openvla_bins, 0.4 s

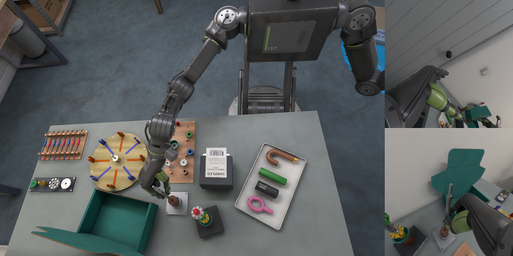R -90 207 703, 39 76 52, -84 52 -14, 0, tips 15 36 124, 17 55 126, 6 45 63, -10 42 56, -22 42 51. L 667 -93 593, -92 37 -10, -38 -85 37, 96, tips 15 12 123, 21 -106 124, 4 -106 125, -13 -107 122, -28 -104 102. Base. Camera 878, -17 -45 -88

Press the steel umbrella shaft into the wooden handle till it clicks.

130 134 139 128 128 128 0 128 130 127 129 126 126 128 128 128 128 128 128 128 128 128 128 128 128 128 128 128 255 128 128 128 128 128 128 128 128 128 128 128 128 128 128 128 128 128 128
